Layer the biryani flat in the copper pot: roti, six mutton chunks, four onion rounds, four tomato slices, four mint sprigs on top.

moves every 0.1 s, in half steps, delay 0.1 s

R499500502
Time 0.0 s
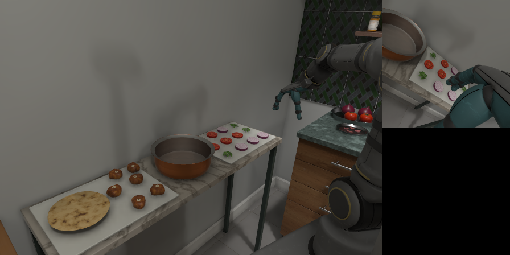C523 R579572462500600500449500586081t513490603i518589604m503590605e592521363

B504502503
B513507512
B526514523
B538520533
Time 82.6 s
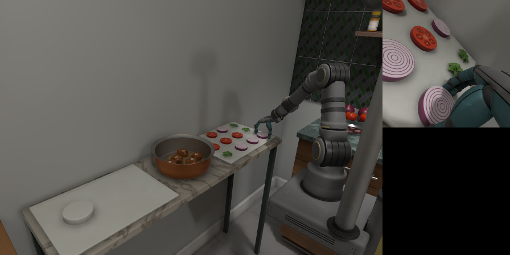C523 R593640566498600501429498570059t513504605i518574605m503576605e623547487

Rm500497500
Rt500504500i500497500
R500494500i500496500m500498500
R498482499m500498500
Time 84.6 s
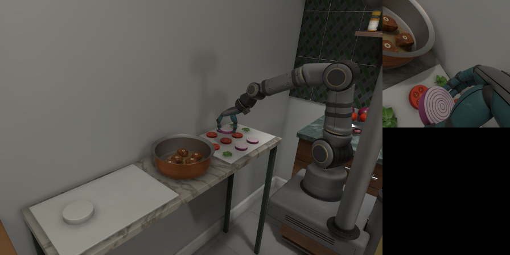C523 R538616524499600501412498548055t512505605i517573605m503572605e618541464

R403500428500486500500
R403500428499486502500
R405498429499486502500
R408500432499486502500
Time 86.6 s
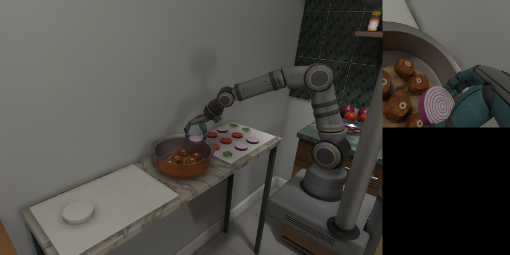C523 R506617500499600501406498533055t512505605i517573605m503572605e604545474

R500562500
R500566500
R499558502
R502542501
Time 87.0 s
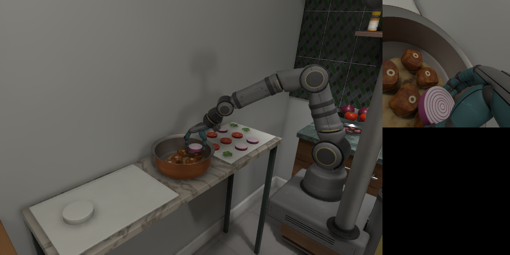C523 R506627500499600501406499533055t512505605i517573605m503572605e601547476

R502530501i501497500
R502516501t500501500i500499500
Rt500499500i500501500m500501500
Rt500498500i499502500m500502500
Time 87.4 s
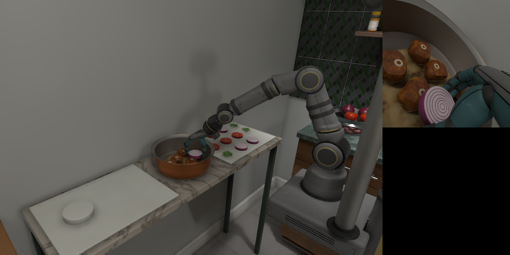C523 R506633500499600501406499533055t512505605i518573605m503572605e598548477

Rt500498500i500502500m500503500
Rt500497500i500503500m500503500
Rt500496500i500505500m500505500
Ri500504500
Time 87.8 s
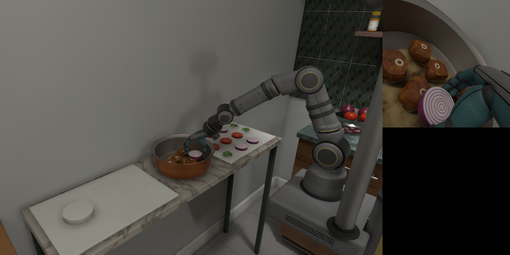C523 R506634500499600501406499533061t512502605i518576605m503575605e598548477

hold
hold
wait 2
R501486503
R503468508500502500500t500499500i500501500m500502500
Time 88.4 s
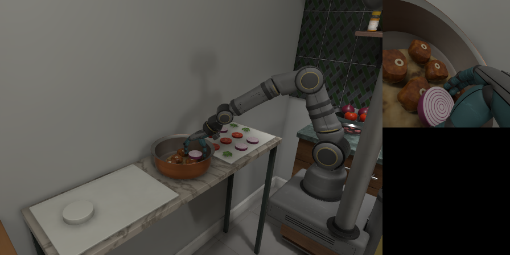C523 R506633500499600501406499533067t512499605i517579605m503579605e598548477

R511442525500512500500
R523426547500524500500
R534422570500534500500
R541430589500540500500
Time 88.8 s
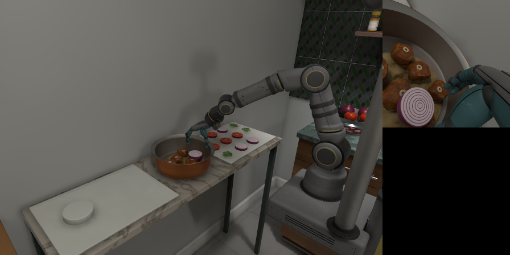C523 R509623505499600501409498542069t512498605i518580605m503580605e602546475

R546448602500542500500
R551468611500542500500
R553486616500542500500
R555496617500542500500
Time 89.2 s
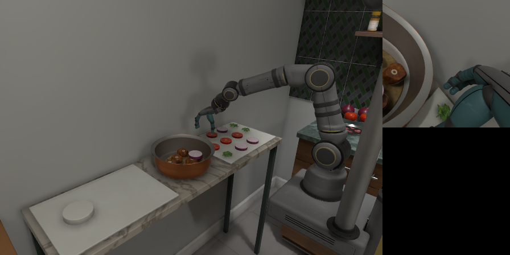C523 R517614524499600501423498564069t512498605i518580605m503580605e606545474

R555502617500542500500
R553504616500542500500
R555508617500544500500
R553510616500544500500e486520542
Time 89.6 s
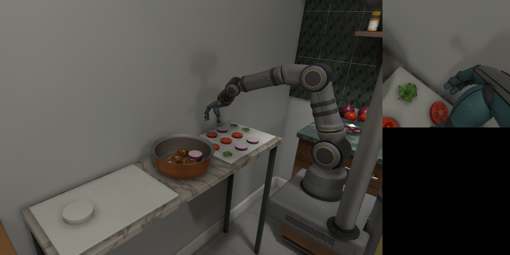C523 R527614545499600501443499582069t512498605i518580605m503580605e605546478

R553510616501542498500
R554512614501542498500
R551512611502540501500
R548512603502538501500
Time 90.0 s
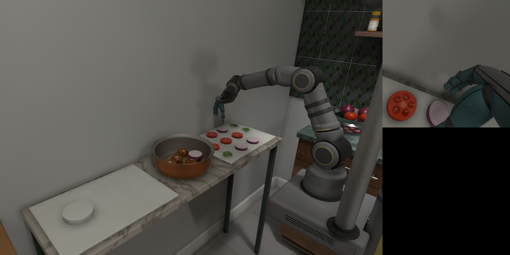C523 R537617567500600501468499595069t512498605i518580605m503580605e601550486

R538510581502530501500
R526506553500520500500
R513502525
hold
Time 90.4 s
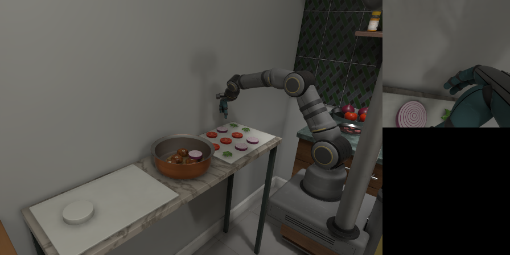C523 R543618580499600501485499599069t512498605i518580605m503580605e598556493

R501500503
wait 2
R500512500
R499528502
R497556501
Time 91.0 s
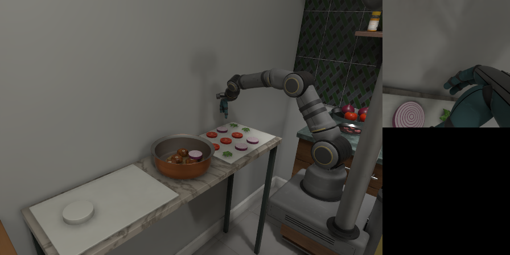C523 R544618581499600501485499599069t512498605i518580605m503580605e598556494

R497578503
R497584501
R499576502
R500556500
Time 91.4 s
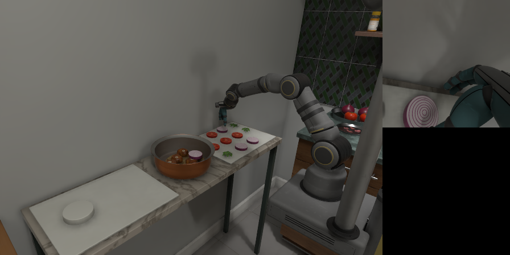C523 R543631581500600501485499599069t512498605i518580605m503580605e595559496

R500538500
R502520501
R502508501
hold
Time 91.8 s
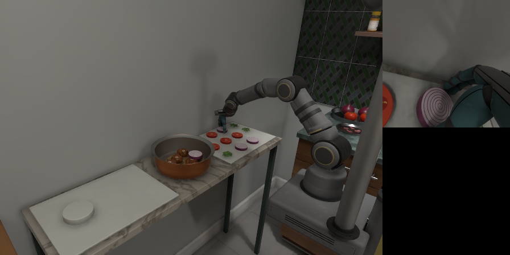C523 R543639581500600501485499599069t512498605i518580605m503580605e593562497

Rt501502500i500498500m500497500
Rt501508500i500492500m500492500
Rt500511500i500489500m500488500
Rt500508500i500495500m500493500
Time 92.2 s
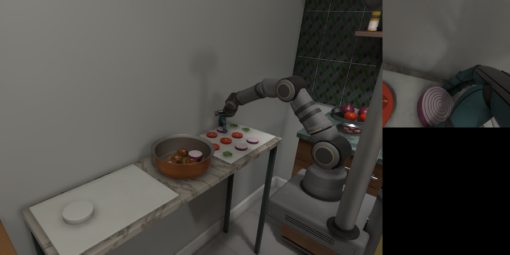C523 R543640581499600501485499599060t513503605i517575605m503576605e593562497

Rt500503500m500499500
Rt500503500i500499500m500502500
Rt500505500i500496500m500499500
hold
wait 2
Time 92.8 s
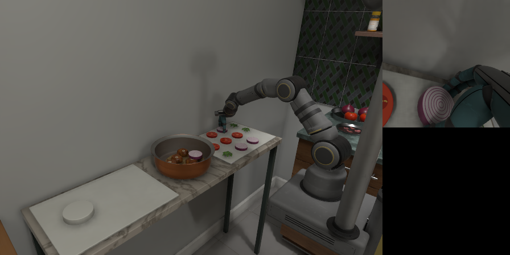C523 R543640581499600501485499599054t513506605i518573605m503572605e593562497

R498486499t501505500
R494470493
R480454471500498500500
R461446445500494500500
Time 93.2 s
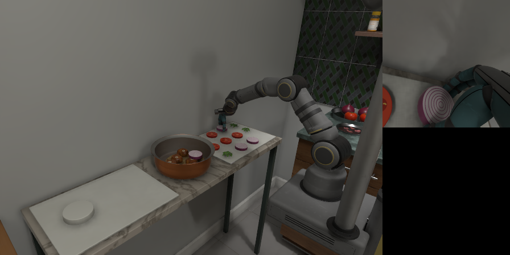C523 R543637580500600501485499599054t513506605i518573605m503572605e593561497

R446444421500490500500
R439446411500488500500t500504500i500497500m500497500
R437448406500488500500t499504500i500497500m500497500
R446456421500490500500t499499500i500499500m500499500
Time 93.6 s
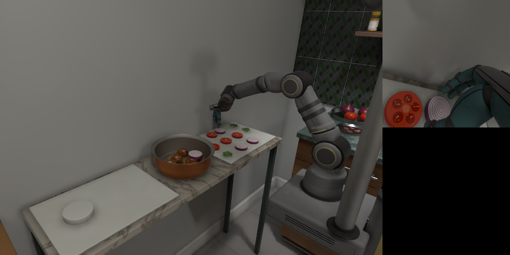C523 R534628568499600501480499598047t514510605i518569605m503571605e594555489

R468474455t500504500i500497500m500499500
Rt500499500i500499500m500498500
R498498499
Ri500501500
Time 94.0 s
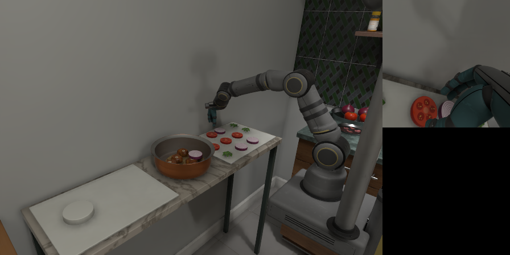C523 R527622558499600502476498597042t513513605i517566605m503568605e594553484

hold
hold
R507498510500502500500t500496500i500504500m500504500
R514496522500504500500t500491500i500509500m500509500
R528490545500506500500t500488500i500512500m500513500
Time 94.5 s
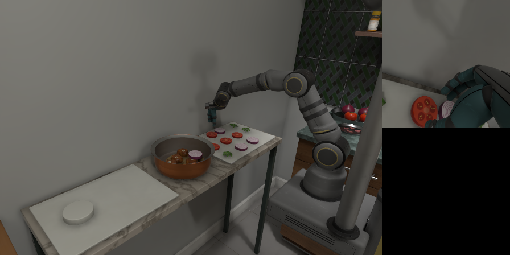C523 R527622558499600501476498597044t513511605i518568605m503568605e594553484

R539488564500508500500t500490500
R548484574500510500500
R548484574500512500500
R539488559500510500500
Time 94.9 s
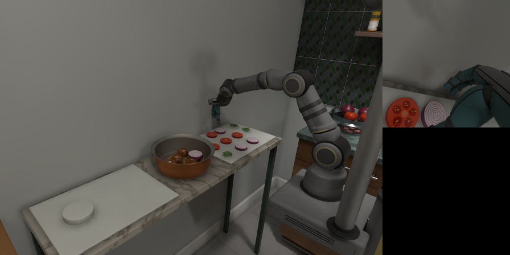C523 R533620568499600501481499598068t513499605i518579606m503580605e595554488

R528492541
R514496522
R505498509500502500500
hold
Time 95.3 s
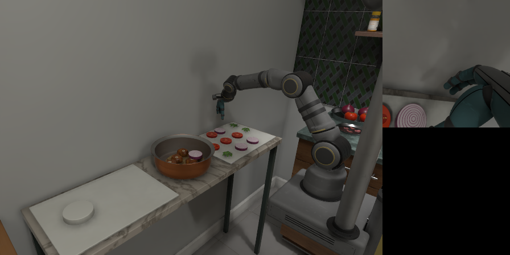C523 R539618577499600501485499599069t513498605i518580605m503580605e595556492

hold
hold
R500512500
R501528498
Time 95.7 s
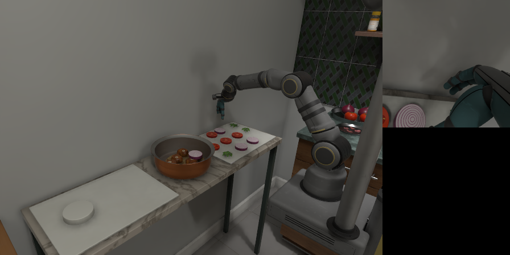C523 R539618577500600501486499599069t513498605i518580605m503580605e595556492

R503558499
R503580499
R503586499
R503574499
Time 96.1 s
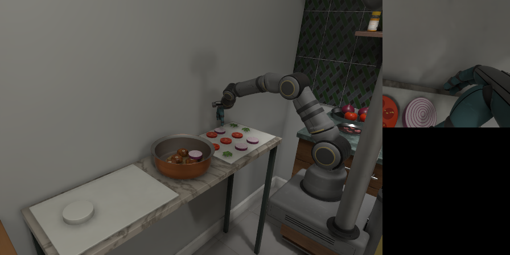C523 R539630577500600501486499599069t513498605i518580605m503580605e593558493

R503554499
R502538501
hold
R500508500
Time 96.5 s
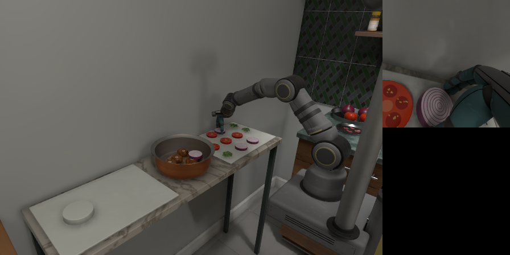C523 R540639577500600501486499599069t513498605i518580605m503580605e591561494

hold
Rt500502500i500498500m500497500
Rt500508500i500492500m500492500
Rt500511500i500489500m500488500
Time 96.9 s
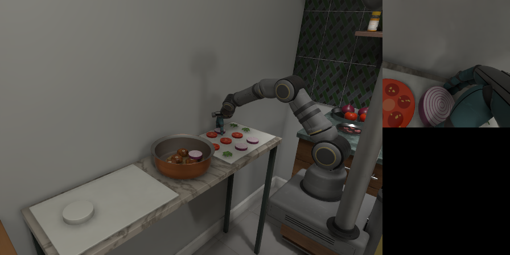C523 R540640577500600501486499599067t513499605i518579605m503579605e590561494

Rt500511500i500490500m500490500
Rt500502500i500499500m500500499
Rt500503500m500502500
hold
Rt500505500i500497500m500498500
Ri500496500
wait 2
R500486500
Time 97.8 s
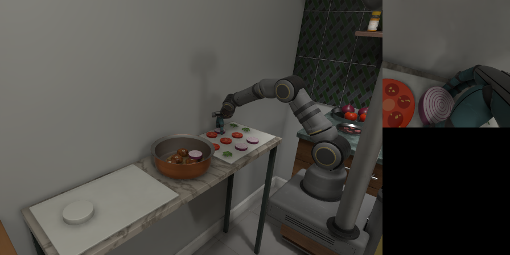C523 R540640577500600501486499599054t513505605i518573605m503572605e590561494

R497470497
R484450477500496500500
R469436456500492500500
R455430434500490500500
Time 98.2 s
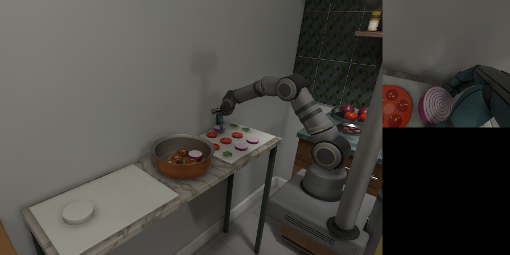C523 R538634574500600501484499599054t513505605i518573605m503572605e591559493

R448428424500490500500
R443434417500488500500
R438442413500488500500
R436458408500488500500
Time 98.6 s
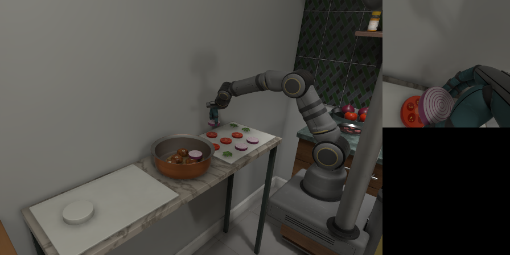C523 R528621560499600502477498597054t513505605i518572605m503572605e593554485

R433472404500488500500
R432486402498488499500
R431494399498488499500
R431498399498488499500
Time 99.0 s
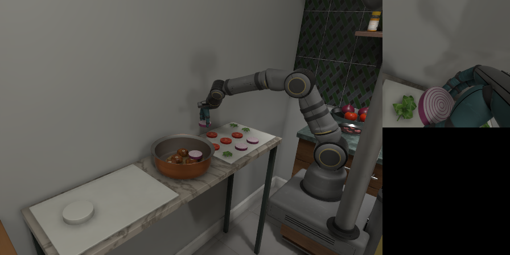C523 R516617542499600501470499595054t513505605i518572605m503572605e592552478

R430498401500488500500
R430500401500488500500
R432500402500488500500
R435500405499488502500
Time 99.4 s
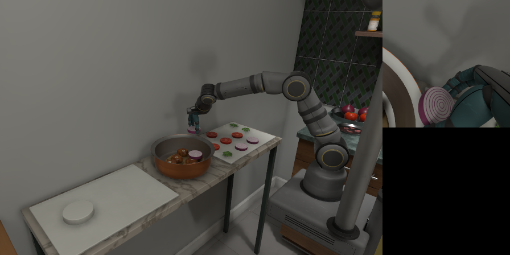C523 R503616524500600501463499593054t513505605i518572605m503572605e588553474

R440500414499488502500
R453498433
R468498455500494500500
R486500478
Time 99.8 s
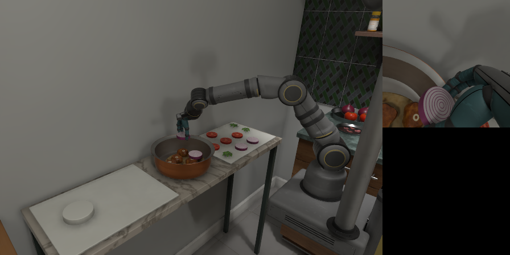C523 R492617509499600501457498590054t513505605i518572605m503572605e583556470

hold
hold
hold
R501508503
R502522501e497504507
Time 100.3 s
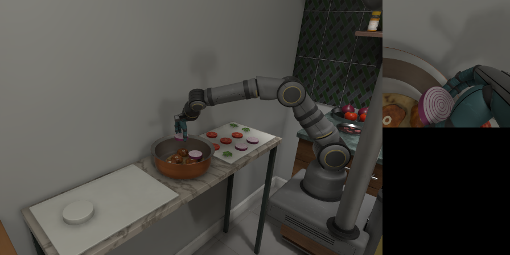C523 R491617507499600501456498590054t513505605i518572605m503572605e582557469

R502544501
R501562503
R499564502
R502556501
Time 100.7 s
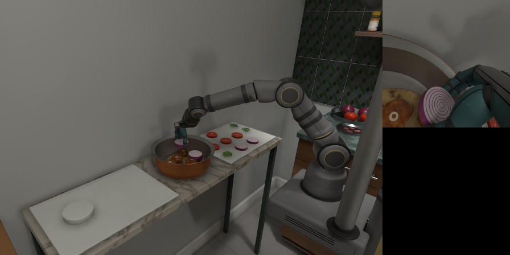C523 R491625507499600501456499590054t513505605i518572605m503572605e580558470

R502542501
R502530501t501503500
R501516503t500501500i500499500m500499500
Rt500499500i500501500m500501500
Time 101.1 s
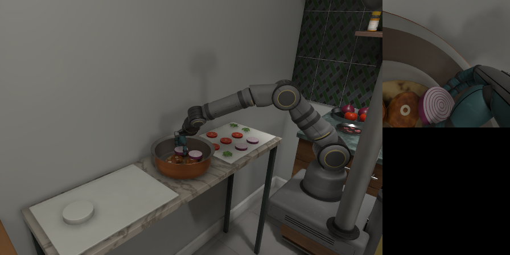C523 R491633507499600501456499590054t513505605i518572605m503572605e578560470

Rt500499500i500502500m500502500
Rt500498500i500502500m500503500
Rt500497500i500503500m500503500
Rt500497500i500504500m500504500
hold
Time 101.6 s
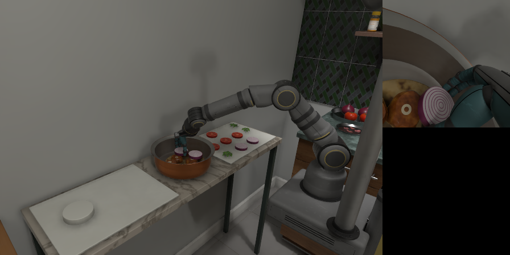C523 R491634507499600501456498590061t513502605i518576606m503576605e578560470

hold
Rt500499500
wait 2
R502486501
R507470503500502500500t500498500i500502500m500503500
R525444513500510500500
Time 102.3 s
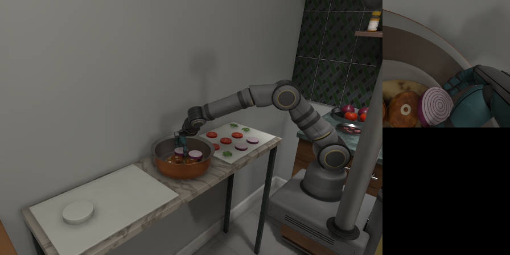C523 R491632507499600501456499590065t513501605i518578605m503578605e578560470

R546428525500518500500
R569424537500526500500
R585430545500530500500
R599448549500534500500
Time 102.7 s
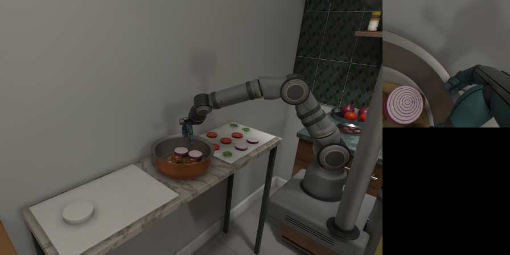C523 R500620511499600502468498595069t513499605i518580606m503580605e584554469

R608466553498534499500
R611482556498534499500
R612492559499534497500
R613498557501534498500
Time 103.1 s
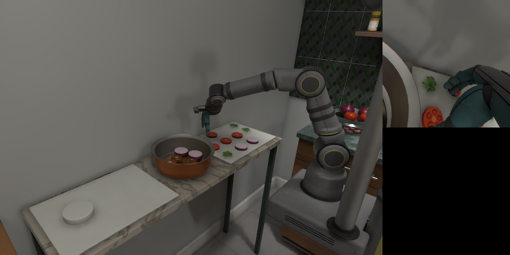C523 R520614521499600501488499599069t513499605i518580606m503580605e596548468

R613502557501534498500
R613504557500534500500
R610506558500532500500
R610508558501532498500
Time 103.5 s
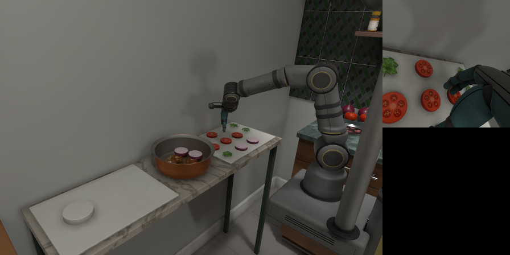C523 R540615531499600501510499599069t513499605i518580606m503580605e605544468

R611508556501534498500
R611510556498534499500
R611512556498534499500
R607512554500532500500
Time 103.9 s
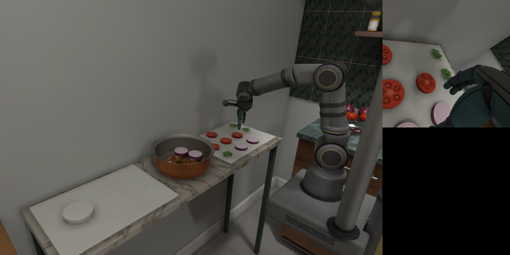C523 R561616542500600501531499595069t513499605i518580606m503580605e611543468

R598510550501530498500
R575508538501522498500
R551504527501516498500
R527502514
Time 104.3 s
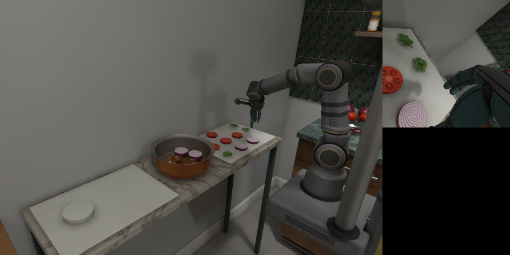C523 R577618550501600501547499588069t513499605i518580606m503580605e614542469

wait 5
R497500501
hold
hold
hold
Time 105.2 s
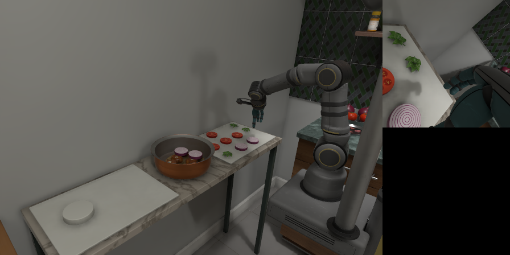C523 R579618551501600501549498587069t513499605i518580606m503580605e614542469

R498514499
R496530498
R490558498
R488578497
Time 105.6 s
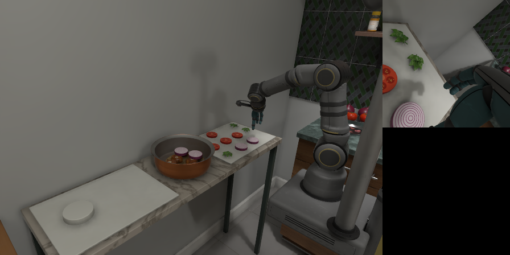C523 R579622551501600502549498587069t513499605i518580606m503580605e613543470

R490584498
R496576498
R500556500
R500538500
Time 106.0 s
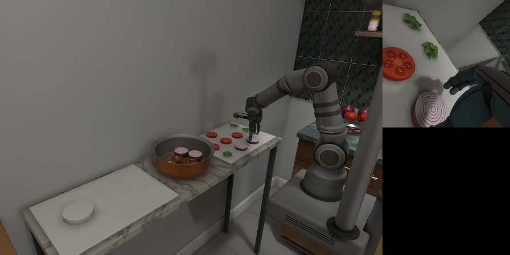C523 R577636550501600501549498587069t513499605i518580606m503580605e606545474

R500520500
hold
hold
Rt500502500i500498500m500497500
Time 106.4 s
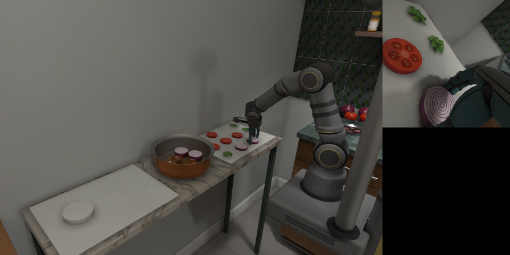C523 R577640550501600501549498587069t513499605i518580606m503580605e604546475

Rt500508500i500492500m500492500
Rt500512500i500489500m500488500
Rt500505500i500499500m500496500
Rt500503500i500499500
Rt500503500
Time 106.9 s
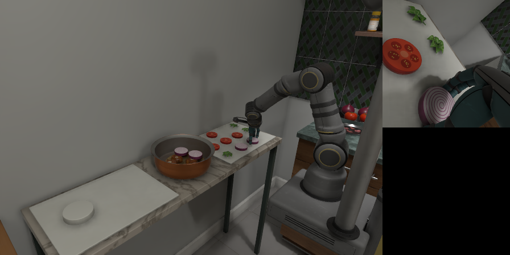C523 R577640550501600501549498587056t513505605i518574606m503573605e604546475

Rt500504500i500496500m500499500
hold
Rt500504500m500498500
Ri500496500
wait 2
R499486502
R495472498500498500500
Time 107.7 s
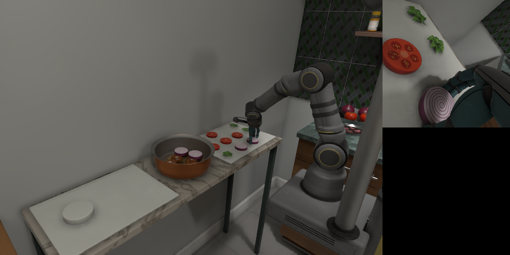C523 R577640550501600501549498587054t513506605i518573605m503573605e604546475

R472456479499490502500
R447450457500480500500
R427448439500470500500
R417450430500466500500
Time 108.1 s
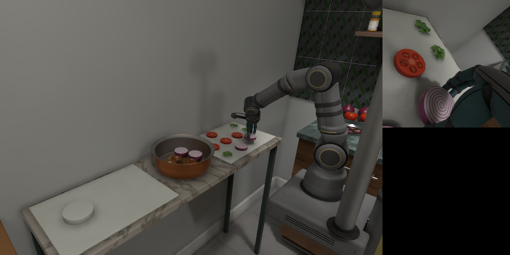C523 R571632545501600502542498591054t513506605i518573605m503573605e607544472

R412452428498464499500
R410454427498464499500
R410454427500464500500
R411458425500464500500
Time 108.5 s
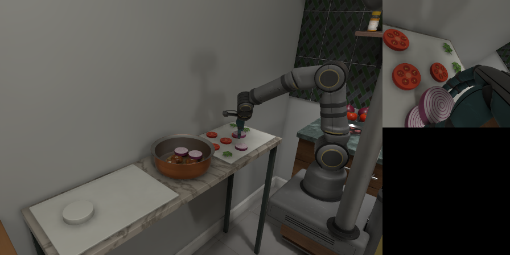C523 R555623531501600502520498598054t513506605i518573605m503573605e611543467

R407464423499464502500t501505500i499496500m500498500
R405474423497464501500
R405484423497464501500
R405492423500464500500
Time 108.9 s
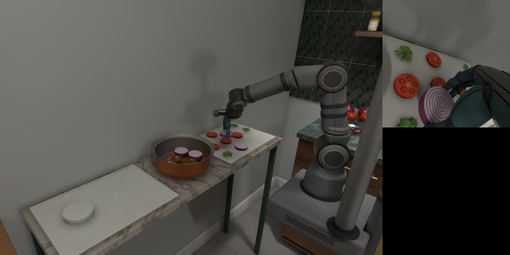C523 R538617517500600501497499600054t513506605i518573605m503572605e611543465

R405498423500464500500
R404500422500464500500
R404500422499462502500
R404500422499464502500
